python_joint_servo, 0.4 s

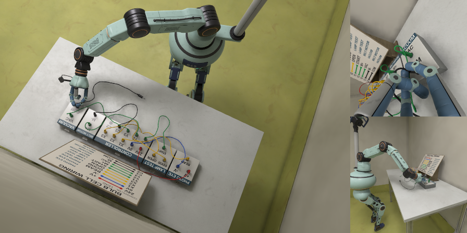R joints 68 64 70 93 57 52, 416 -603 84, 87 -8 -48, -48 5 -88, 16, tips 0 28 102, 8 -5 144, -9 -5 144. Torso joints 269. Base. Camera 889 -211 1531, -31 8 -95, -9 99 11
arm.servo_j([1.184, 1.111, 1.216, 1.618, 0.987, 0.911])
arm.gripper.move(0.016)
arm.move_thumb(0.000, 0.028, 0.102)
arm.move_index(0.008, -0.005, 0.144)
arm.move_middle(-0.009, -0.005, 0.144)
torso.move(0.269)
base.move(0.000, 0.000, 0.000)

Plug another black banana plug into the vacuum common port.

arm.servo_j([1.184, 1.130, 1.205, 1.614, 0.985, 0.911])
arm.gripper.move(0.002)
arm.move_index(0.000, 0.002, 0.143)
arm.move_middle(0.000, 0.001, 0.142)
